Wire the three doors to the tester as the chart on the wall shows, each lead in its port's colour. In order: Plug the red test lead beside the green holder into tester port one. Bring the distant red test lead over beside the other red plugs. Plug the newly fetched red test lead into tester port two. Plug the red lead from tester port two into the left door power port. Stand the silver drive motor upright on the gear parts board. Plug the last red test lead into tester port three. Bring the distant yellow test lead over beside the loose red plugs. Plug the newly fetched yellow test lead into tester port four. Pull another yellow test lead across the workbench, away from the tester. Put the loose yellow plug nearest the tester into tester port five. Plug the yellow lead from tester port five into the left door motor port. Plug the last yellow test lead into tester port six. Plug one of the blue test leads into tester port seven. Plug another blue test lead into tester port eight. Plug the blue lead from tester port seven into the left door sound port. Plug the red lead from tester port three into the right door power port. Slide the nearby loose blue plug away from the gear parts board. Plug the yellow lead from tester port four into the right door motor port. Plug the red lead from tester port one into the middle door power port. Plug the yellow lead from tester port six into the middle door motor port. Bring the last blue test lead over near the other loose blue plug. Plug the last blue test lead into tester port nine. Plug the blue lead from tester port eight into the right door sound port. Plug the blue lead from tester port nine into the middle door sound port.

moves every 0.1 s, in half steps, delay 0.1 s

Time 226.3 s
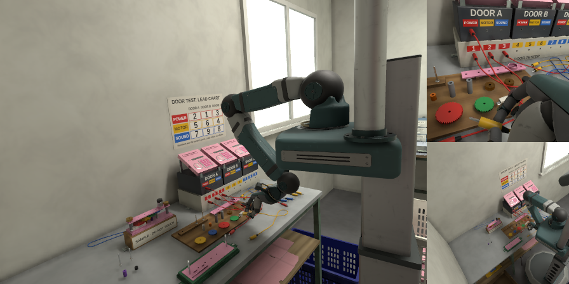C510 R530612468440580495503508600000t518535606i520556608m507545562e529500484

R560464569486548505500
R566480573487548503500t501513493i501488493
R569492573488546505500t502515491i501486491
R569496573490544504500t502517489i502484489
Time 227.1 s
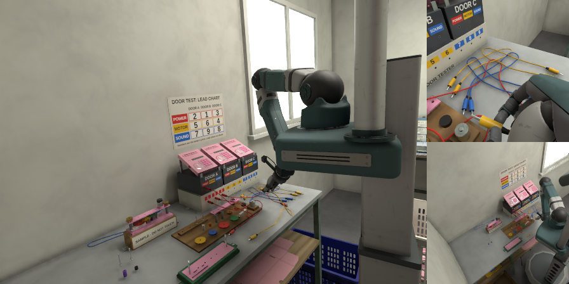C510 R554606497438576519557526578000t518536606i519556608m507545563e565479498

R515504596482528510500
R491508593482520510500
R459514578484512509500
R433520561485504507500
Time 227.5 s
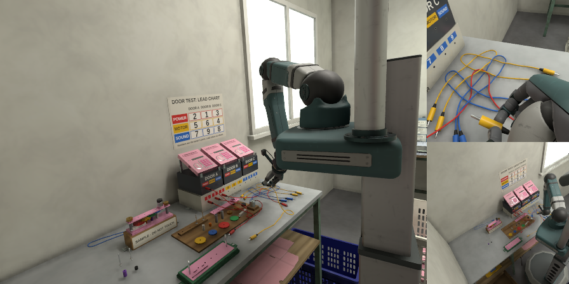C510 R554608516436574522567540562000t518536606i519556608m507545563e566472497

R420524551485500507500
R416528541485500507500
R412534521482502507500
R413540507481502506500
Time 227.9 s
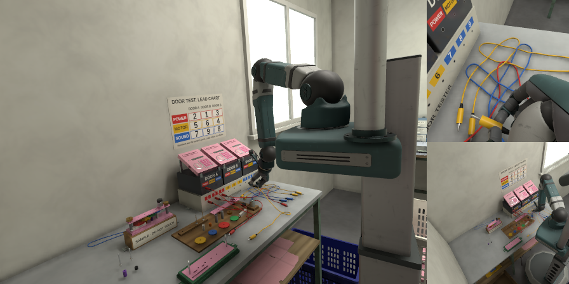C510 R535614526431572513565552555000t518536606i519556608m507545563e555475495

R425540505484502503500
R442534513489502502500
R460526519496500501500
R476518518
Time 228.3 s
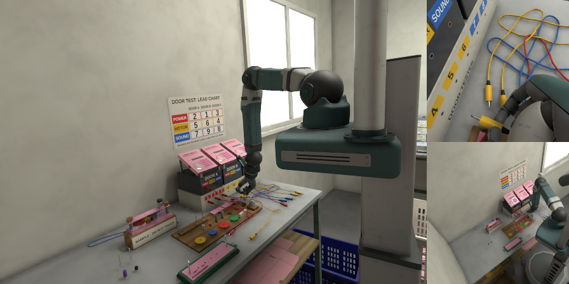C510 R523621527430571508565558550000t518536606i519556608m507545563e547482493

R488510511500498500500t502519488
Rt501516491i503485490m500500499
Rt501512494i502488493
Rt501509495i502491495
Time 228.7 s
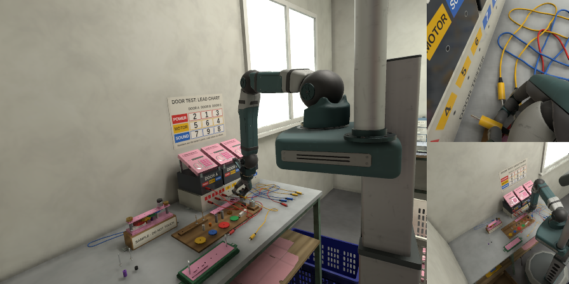C510 R520623529430571507564558550000t518536606i519556608m507545562e546484493

hold
R498498504497496497500
R495498507496492495500
R494496511493488492500
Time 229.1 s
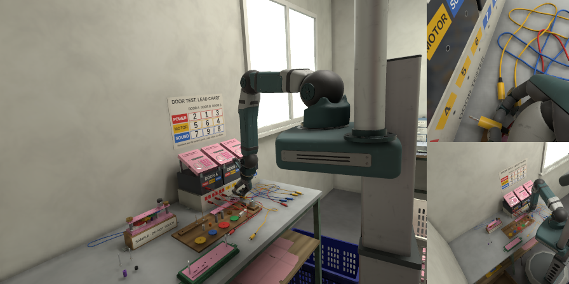C510 R520623530431573504564557551000t518535606i521556608m507545562e546483493

R492498512492486491500
R491496514493488492500
R489498512495492494500
R491498511497496497500
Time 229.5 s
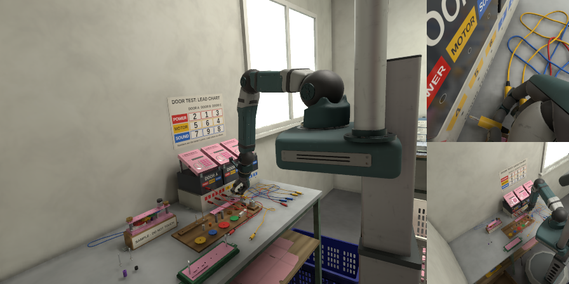C510 R518623532435576496563556554000t518535606i521556608m507545562e546483493

R494500508
R494500505
R494500505
R492500507t501510495m500500501
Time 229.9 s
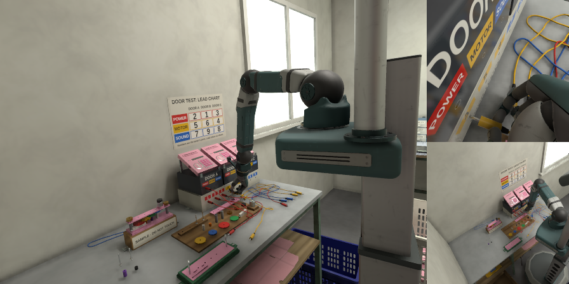C510 R517623533436576495563556554000t518535606i520556608m507545562e546484493

R492500509t502512493i501488493
Rt503514492i501487491
Rt503516490i503485490
Rt503518489i504484489
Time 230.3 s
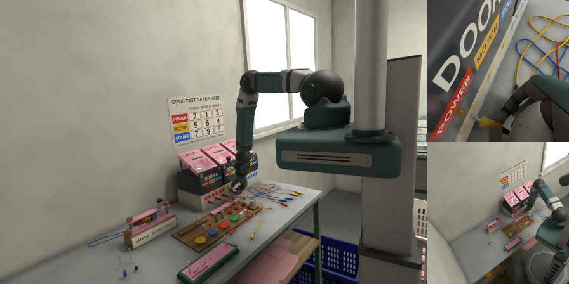C510 R516623534436576495563556554000t518535606i519556607m507545563e546484493

Rt503520487i504482487
R497498503
R492498507496500498500
R491498511
